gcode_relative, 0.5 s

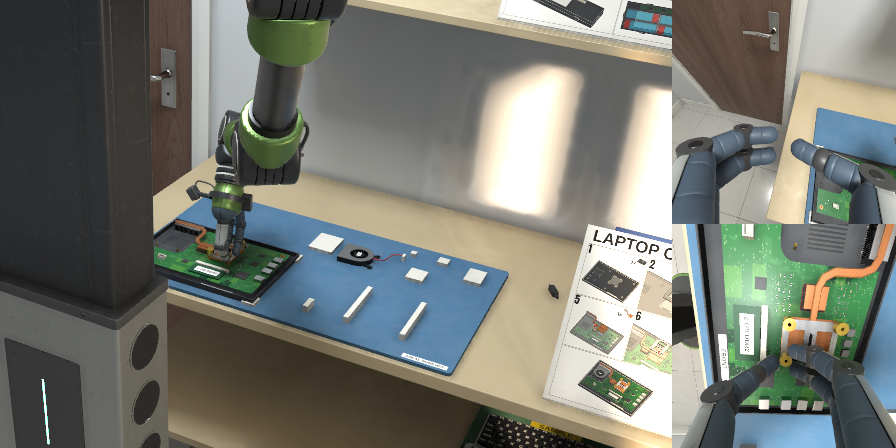R 440 68 899, 5 1 -100, 98 18 5, 9, tips 0 -13 146, 12 13 147, -12 12 147. L 461 372 1151, 71 15 -68, 18 -98 -2, 12, tips 0 15 129, 12 -14 130, -12 -14 131. Base. Camera -997 -737 1854, 82 33 -47, 41 -91 7

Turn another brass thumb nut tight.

T1 G91 G1 X-1.2 Y0.7 Z0.1 A-0.1 B0.2 C-3.0 S0.0
T1 M100 (thumb) 0.0 1.4 0.1
T1 M100 (index) 0.0 -5.1 0.0
T1 M100 (middle) 0.0 -5.1 0.0
